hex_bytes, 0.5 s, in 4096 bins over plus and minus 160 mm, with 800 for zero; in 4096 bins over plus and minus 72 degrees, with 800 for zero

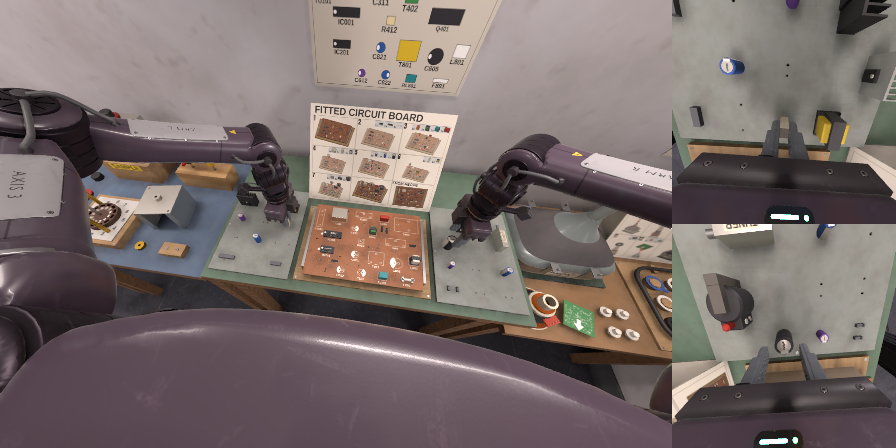R 342 564 303, 0 100 0, -15 0 -99, 44. L -158 598 377, 0 100 0, 17 0 99, 11. Base. Camera 631, 0 86 52, 100 0 0

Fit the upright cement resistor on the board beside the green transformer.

8008008008008008009AB6847CA643800800800EF5800800800
